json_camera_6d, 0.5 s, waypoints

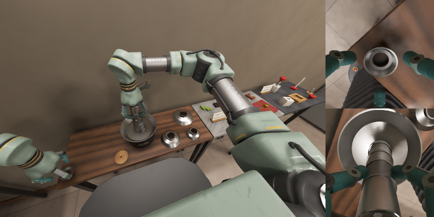R -131 23 525, -1 69 72, 30 69 -65, 38, tips 0 -28 146, 23 13 146, -24 13 146. L -452 283 487, 0 70 72, -13 -71 69, 74, tips 0 45 147, 39 -22 146, -39 -22 147. Base. Camera 605, 0 -69 -72
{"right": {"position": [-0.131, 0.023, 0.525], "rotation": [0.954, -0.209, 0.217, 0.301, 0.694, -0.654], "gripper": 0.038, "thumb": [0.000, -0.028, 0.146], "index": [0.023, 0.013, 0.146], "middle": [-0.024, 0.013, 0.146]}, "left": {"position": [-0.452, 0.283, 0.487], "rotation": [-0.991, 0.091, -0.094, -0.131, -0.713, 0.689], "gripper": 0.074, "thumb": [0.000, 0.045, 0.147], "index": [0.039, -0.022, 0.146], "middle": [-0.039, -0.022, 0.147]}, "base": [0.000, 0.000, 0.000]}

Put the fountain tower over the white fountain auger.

{"right": {"position": [-0.129, -0.024, 0.476], "rotation": [0.954, -0.209, 0.217, 0.300, 0.693, -0.655], "gripper": 0.049, "thumb": [0.000, -0.034, 0.147], "index": [0.028, 0.016, 0.146], "middle": [-0.029, 0.016, 0.147]}, "left": {"position": [-0.452, 0.283, 0.487], "rotation": [-0.991, 0.092, -0.094, -0.131, -0.713, 0.689], "gripper": 0.074, "thumb": [0.000, 0.045, 0.147], "index": [0.039, -0.023, 0.146], "middle": [-0.039, -0.022, 0.147]}, "base": [0.000, 0.000, 0.000]}
